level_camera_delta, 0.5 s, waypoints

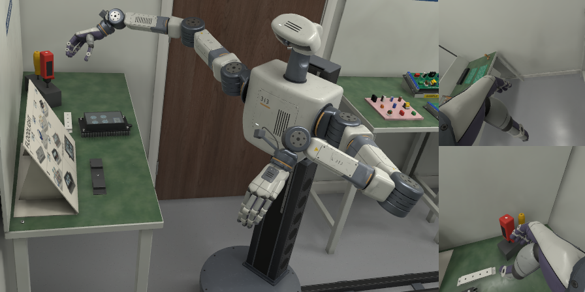R -451 907 2003, -19 77 -61, -96 0 29, 65, tips 15 7 125, 21 87 125, 4 87 125, -12 88 122, -28 89 109. L 225 885 1109, 0 100 0, 64 0 77, 96, tips 15 12 123, 21 -106 124, 4 -106 125, -13 -107 122, -28 -104 102. Base. Camera 1130, 8 53 84, 99 -14 0

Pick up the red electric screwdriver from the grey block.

R434492532461554523501t500499500i500501500m500500500r500500500l500500500 L500500500 B500500500
